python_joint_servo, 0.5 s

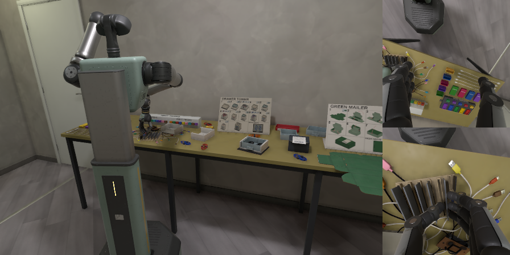R joints 78 7 -104 78 -66 -8 75, 510 31 59, 1 10 -99, 9 99 10, 5, tips 0 -12 145, 23 11 147, 0 10 146, -23 11 146. L joints 153 -17 146 132 32 28 81, 403 330 336, 0 1 -100, 0 100 1, 126, tips 0 76 145, 23 -74 147, 0 -74 147, -23 -74 147. Torso joints 826. Base. Camera -1153 -531 659, 94 11 -32, 11 -99 -4
right.servo_j([1.356, 0.130, -1.819, 1.366, -1.158, -0.132, 1.316])
right.gripper.move(0.005)
right.move_thumb(0.000, -0.012, 0.145)
right.move_index(0.023, 0.011, 0.147)
right.move_middle(0.000, 0.010, 0.146)
right.move_ring(-0.023, 0.011, 0.146)
left.servo_j([2.677, -0.299, 2.544, 2.308, 0.562, 0.497, 1.408])
left.gripper.move(0.126)
left.move_thumb(0.000, 0.076, 0.145)
left.move_index(0.023, -0.074, 0.147)
left.move_middle(0.000, -0.074, 0.147)
left.move_ring(-0.023, -0.074, 0.147)
torso.move(0.826)
base.move(0.000, 0.000, 0.000)

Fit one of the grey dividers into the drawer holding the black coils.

right.servo_j([1.339, 0.137, -1.825, 1.355, -1.125, -0.145, 1.295])
right.move_thumb(0.000, -0.013, 0.145)
right.move_middle(0.000, 0.011, 0.147)
